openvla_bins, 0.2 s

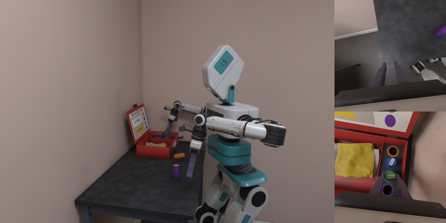R -3 178 2082, -34 91 25, 21 -19 96, 37. L 106 288 1134, -20 97 14, 22 -10 97, 29. Base. Camera 669, 0 -98 -19

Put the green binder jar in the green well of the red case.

128 141 131 128 128 128 0 128 128 128 128 128 128 57 128 128 128
